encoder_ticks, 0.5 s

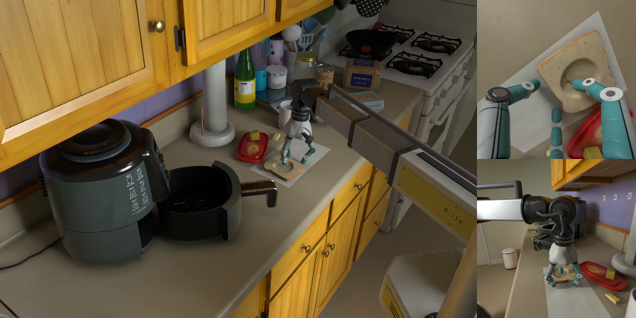R joints -18 146 150 8 -93 -50, 727 260 22, -9 11 -99, 36 93 7, 59, tips 0 -38 147, 33 19 147, -33 19 147. Torso joints 699. Camera -451 610 881, 81 -11 -58, -14 -99 0
1838,146,150,2134,991,1475,59,0,-38,147,33,19,147,-33,19,147,699

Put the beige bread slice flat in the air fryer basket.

1837,146,150,2127,994,1476,60,0,-38,147,33,19,146,-33,19,147,689
